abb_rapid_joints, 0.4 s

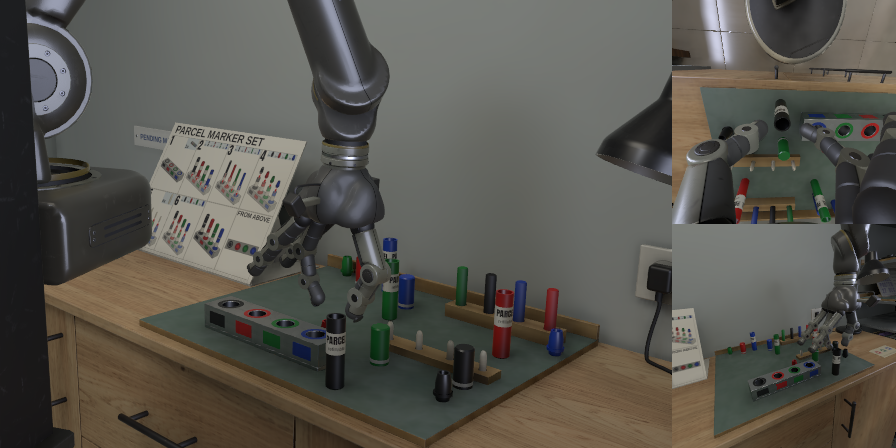R joints 41 24 -5 134 5 28 -129, 329 -256 140, 2 5 -100, 42 90 5, 43, tips 0 -34 176, 30 124 157, 0 32 178, -30 124 157. Torso joints 861. Base. Camera -653 -564 480, 93 29 -23, 31 -95 2
MoveAbsJ [40.8,23.8,-5.2,134.1,5.2,27.7,-128.7], vmax, fine, tool0;
g_MoveTo 43.1;
Set_thumb [0.0,-34.1,176.0];
Set_index [30.3,124.5,157.0];
Set_middle [0.0,32.3,178.1];
Set_ring [-30.3,124.5,157.0];
Set_torso [861.0];
Set_base [0.0,0.0,0.0];

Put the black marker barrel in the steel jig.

MoveAbsJ [42.2,28.1,-3.6,133.6,7.4,23.2,-128.6], vmax, fine, tool0;
g_MoveTo 29.9;
Set_thumb [0.0,-26.4,176.0];
Set_index [30.3,124.4,157.0];
Set_middle [0.0,24.8,178.1];
Set_ring [-30.3,124.4,157.0];
Set_base [0.2,0.0,0.0];
